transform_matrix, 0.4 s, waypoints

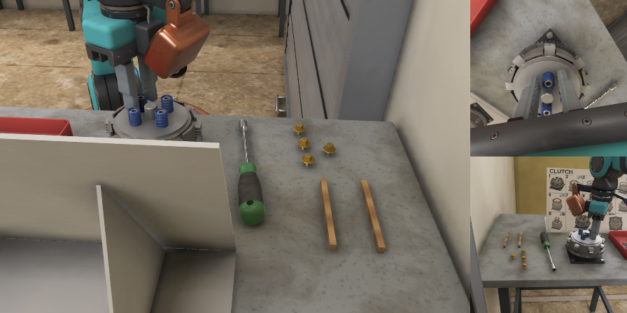R 539 166 96, 0 0 -100, -82 57 0, 26. Camera 1064 285 391, -79 2 -61, 3 100 0
matrix: -0.566 -0.824 -0.001 0.539 -0.824 0.566 -0.001 0.166 0.001 0.000 -1.000 0.096; gripper: 0.026

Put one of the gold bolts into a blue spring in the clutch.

matrix: -0.365 -0.931 -0.002 0.543 -0.931 0.365 -0.002 0.189 0.002 0.001 -1.000 0.126; gripper: 0.024
